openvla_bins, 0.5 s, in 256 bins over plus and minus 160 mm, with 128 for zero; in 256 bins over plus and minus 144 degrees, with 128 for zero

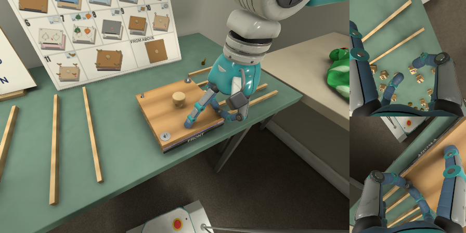R 98 -10 311, -4 66 75, -47 -68 57, 13, tips 0 -14 111, 80 0 120, 0 12 112, -79 0 120. L -397 85 119, -1 64 76, 64 59 -49, 26, tips 0 20 111, 95 0 110, 0 -20 111, -90 0 114. Base. Head -20 50. Camera 1076, 0 -64 -77

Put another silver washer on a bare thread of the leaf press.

128 127 128 128 128 128 37 128 123 130 129 128 128 128 135 131 128 128 128 128 128 128 128 128 128 52 128 128 128 128 128 128 128 128 128 128 128 128 128 128 128 128 128
